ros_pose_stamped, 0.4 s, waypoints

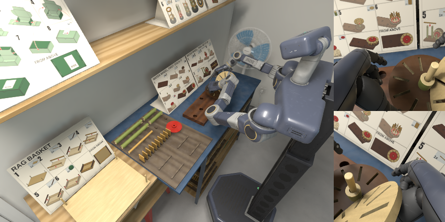R 540 -412 121, -11 37 -92, 97 26 -1, 72, tips 15 -12 123, 16 106 124, 6 44 74, -10 40 66, -22 39 60. L 501 -276 126, 11 -45 -88, -97 -25 1, 72, tips 15 12 123, 15 -105 123, 7 -44 74, -10 -40 66, -21 -39 60. Base. Camera 54 860 990, 46 -58 -67, -79 -61 -2
right_pose: {position: {x: 0.5396, y: -0.4124, z: 0.1213}, orientation: {x: -0.598, y: -0.778, z: -0.115, w: 0.158}}
right_gripper: {position: 0.0715}
right_thumb: {thumb_x: 0.0150, thumb_y: -0.0119, thumb_z: 0.1228}
right_index: {index_x: 0.0156, index_y: 0.1056, index_z: 0.1236}
right_middle: {middle_x: 0.0062, middle_y: 0.0438, middle_z: 0.0742}
right_ring: {ring_x: -0.0098, ring_y: 0.0402, ring_z: 0.0660}
right_little: {little_x: -0.0216, little_y: 0.0389, little_z: 0.0596}
left_pose: {position: {x: 0.5011, y: -0.2762, z: 0.1261}, orientation: {x: 0.769, y: -0.592, z: 0.188, w: 0.150}}
left_gripper: {position: 0.0715}
left_thumb: {thumb_x: 0.0150, thumb_y: 0.0121, thumb_z: 0.1228}
left_index: {index_x: 0.0151, index_y: -0.1052, index_z: 0.1235}
left_middle: {middle_x: 0.0065, middle_y: -0.0436, middle_z: 0.0745}
left_ring: {ring_x: -0.0096, ring_y: -0.0400, ring_z: 0.0661}
left_little: {little_x: -0.0209, little_y: -0.0394, little_z: 0.0601}
base: {forward: 0.0000, left: 0.0000, turn_left: 0.000}

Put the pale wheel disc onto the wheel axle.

right_pose: {position: {x: 0.5396, y: -0.4120, z: 0.1215}, orientation: {x: -0.598, y: -0.778, z: -0.114, w: 0.158}}
right_gripper: {position: 0.0717}
right_thumb: {thumb_x: 0.0153, thumb_y: -0.0127, thumb_z: 0.1229}
right_index: {index_x: 0.0157, index_y: 0.1050, index_z: 0.1238}
right_middle: {middle_x: 0.0061, middle_y: 0.0438, middle_z: 0.0746}
right_ring: {ring_x: -0.0099, ring_y: 0.0406, ring_z: 0.0659}
right_little: {little_x: -0.0214, little_y: 0.0389, little_z: 0.0596}
left_pose: {position: {x: 0.4736, y: -0.2446, z: 0.1519}, orientation: {x: 0.752, y: -0.623, z: 0.180, w: 0.115}}
left_thumb: {thumb_x: 0.0149, thumb_y: 0.0122, thumb_z: 0.1228}
left_index: {index_x: 0.0154, index_y: -0.1048, index_z: 0.1235}
left_middle: {middle_x: 0.0065, middle_y: -0.0436, middle_z: 0.0744}
left_ring: {ring_x: -0.0097, ring_y: -0.0399, ring_z: 0.0660}
left_little: {little_x: -0.0207, little_y: -0.0395, little_z: 0.0600}
